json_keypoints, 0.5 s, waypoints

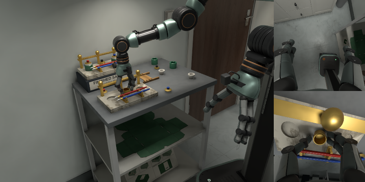R 580 -300 47, -2 0 -100, -86 -50 2, 40, tips 0 -29 146, 12 28 147, -12 28 147. L 431 241 171, 42 0 -91, 0 -100 0, 126, tips 0 75 145, 12 -74 147, -12 -74 147. Base. Camera 782 636 534, -24 -85 -46, -95 30 -6
{"right": {"points": [582.4, -300.1, 166.7, 605.9, -285.1, 46.2, 554.1, -315.3, 47.3], "thumb": [0.0, -29.0, 145.6], "index": [11.5, 27.7, 146.7], "middle": [-11.5, 28.3, 147.0]}, "left": {"points": [380.6, 241.1, 280.4, 430.9, 167.7, 171.7, 431.0, 313.8, 171.3], "thumb": [0.0, 75.1, 145.4], "index": [11.5, -74.1, 146.5], "middle": [-11.5, -74.1, 146.5]}, "base": [0.0, 0.0, 0.000]}

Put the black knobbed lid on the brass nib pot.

{"right": {"points": [562.2, -303.5, 197.0, 581.3, -291.1, 76.6, 538.3, -316.1, 77.4], "thumb": [0.0, -24.1, 145.6], "index": [11.5, 22.7, 146.7], "middle": [-11.5, 22.4, 147.0]}, "left": {"points": [380.5, 241.4, 280.4, 430.8, 167.9, 171.7, 430.9, 314.0, 171.3]}, "base": [0.0, 0.1, 0.000]}
